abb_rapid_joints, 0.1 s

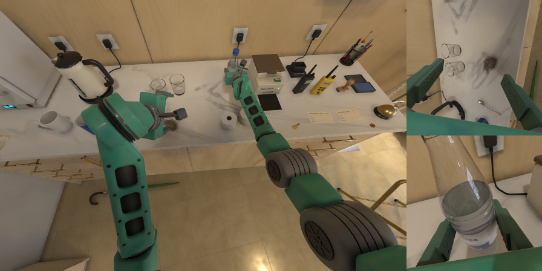R joints 13 41 11 32 152 16 22, 830 -447 93, 90 -30 -31, -32 -95 0, 57. L joints -23 0 61 70 150 112 -137, 562 -27 258, 54 -35 -77, -62 46 -64, 104. Torso joints 360. Base. Camera 257 -25 653, 41 -18 -90, -40 -92 0
T_ROB_R: MoveAbsJ [12.7,41.2,11.2,32.1,151.7,16.2,21.7], vmax, fine, tool0;
T_ROB_R: g_MoveTo 56.5;
T_ROB_L: MoveAbsJ [-22.5,-0.2,61.1,70.1,150.2,111.8,-137.0], vmax, fine, tool0;
T_ROB_L: g_MoveTo 103.9;
Set_torso [360.3];
Set_base [0.0,0.0,0.0];

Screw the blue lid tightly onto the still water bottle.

T_ROB_R: MoveAbsJ [12.7,41.3,12.2,30.5,151.0,15.6,22.7], vmax, fine, tool0;
T_ROB_R: g_MoveTo 85.6;
T_ROB_L: MoveAbsJ [-22.5,1.4,58.1,72.3,149.6,113.0,-137.5], vmax, fine, tool0;
